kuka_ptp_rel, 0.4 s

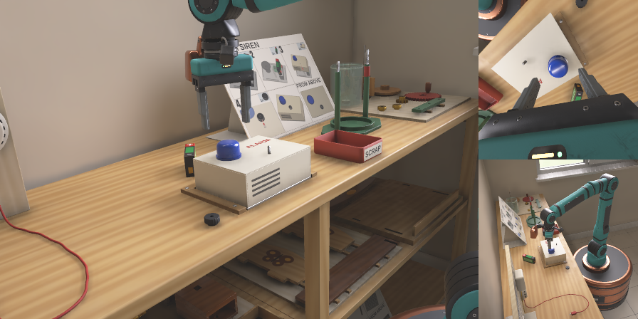R joints -8 -10 111 0 79 44, 546 69 152, 0 0 -100, 59 81 0, 75. Camera 84 771 358, 50 -80 -33, -86 -51 -6

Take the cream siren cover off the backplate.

PTP_REL {A1 0.00, A2 0.37, A3 3.95, A4 -0.11, A5 -4.74, A6 -0.41}
